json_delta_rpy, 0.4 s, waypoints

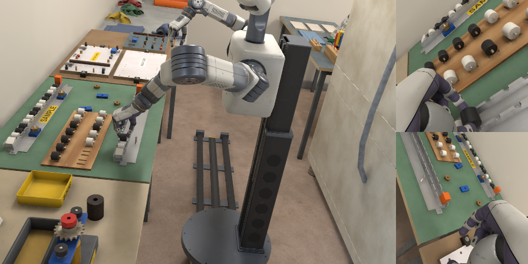R 355 -440 225, 0 0 -100, 77 64 0, 25, tips 15 19 124, 15 75 125, 6 43 74, -10 40 66, -21 39 59. L 506 201 53, 0 0 -100, -100 0 0, 11, tips 15 -27 124, 16 -61 126, 7 -45 63, -10 -43 56, -22 -41 51. Base. Camera 301 1512 813, -5 -88 -48, -99 -1 12

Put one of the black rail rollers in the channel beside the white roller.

{"right": {"position": {"x": 0.3, "y": 0.1, "z": -0.1}, "thumb": {"thumb_x": -0.3, "thumb_y": 0.6, "thumb_z": 0.8}, "middle": {"middle_x": 0.0, "middle_y": 0.4, "middle_z": -0.2}, "ring": {"ring_x": -0.1, "ring_y": 0.0, "ring_z": 0.2}, "little": {"little_x": 0.3, "little_y": 0.0, "little_z": 0.0}}, "left": {"position": {"x": 1.5, "y": 0.7, "z": -18.1}, "rotation": {"roll": 0.0, "pitch": 0.1, "yaw": 0.0}, "grip": 0.00, "thumb": {"thumb_x": 0.9, "thumb_y": -15.4, "thumb_z": -4.0}, "index": {"index_x": 1.8, "index_y": 15.1, "index_z": -5.1}, "middle": {"middle_x": 0.0, "middle_y": 0.0, "middle_z": -0.1}, "ring": {"ring_x": -0.1, "ring_y": -0.3, "ring_z": -0.3}, "little": {"little_x": 0.6, "little_y": 0.7, "little_z": 0.1}}}
